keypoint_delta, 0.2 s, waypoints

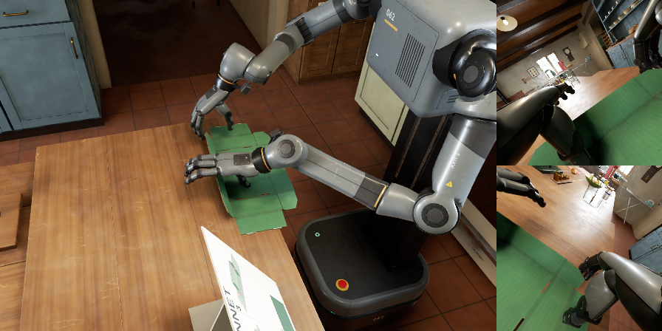R -74 762 930, 18 98 -5, -96 16 -25, 69, tips 17 4 124, 28 90 125, 6 90 124, -16 90 121. L -61 766 730, -43 90 9, 90 42 12, 96, tips 17 37 106, 32 -129 106, 6 -131 108, -20 -130 104. Base. Camera 799, 2 70 72, 100 -3 0

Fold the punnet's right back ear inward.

R518497505496501498505500502t500500500i500500500m500500500r500500500 L503512498490500498493493497t499499501i500500499m500501500r500500501 B500500500
